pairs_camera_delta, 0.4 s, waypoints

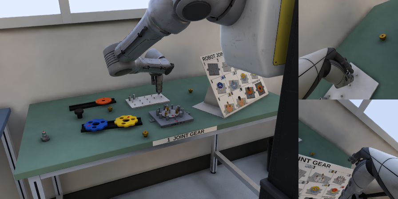R 509 -347 1231, 5 93 37, -35 -33 88, 104, tips 9 -10 133, 25 112 135, 7 113 135, -11 113 131. L 54 -51 1364, 5 93 38, -3 38 -93, 4, tips 17 -41 133, 26 -60 135, 6 -62 135, -11 -44 67. Base. Camera 514, -5 -93 -37

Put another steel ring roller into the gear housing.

R: position x=+0 y=+0 z=-1 rotation rx=+0.1 ry=+0.0 rz=+0.0 thumb thumb_x=+0 thumb_y=+0 thumb_z=+0 index index_x=+0 index_y=+0 index_z=+0 ring ring_x=+0 ring_y=+0 ring_z=+0 | L: position x=+23 y=-3 z=-85 rotation rx=+0.1 ry=+6.1 rz=+2.4 grip=-4 thumb thumb_x=+1 thumb_y=-12 thumb_z=-4 index index_x=-2 index_y=+8 index_z=-3 middle middle_x=+0 middle_y=+6 middle_z=-3 ring ring_x=+0 ring_y=-1 ring_z=-5 | base forward=+0 left=+0 turn_left=+0.0
